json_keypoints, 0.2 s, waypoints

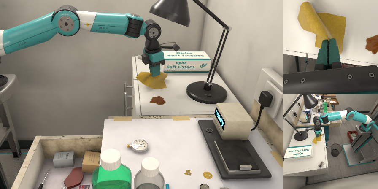R 889 -23 865, 15 5 -99, 36 -93 1, 2. Camera 759 -980 1318, 7 86 -51, 100 -6 3
{"arm": {"points": [870.9, -28.9, 983.1, 884.8, -13.0, 864.4, 892.7, -33.5, 864.6]}}

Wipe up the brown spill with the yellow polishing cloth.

{"arm": {"points": [883.0, -53.3, 978.4, 903.6, -41.3, 860.3, 905.8, -62.9, 860.4]}}
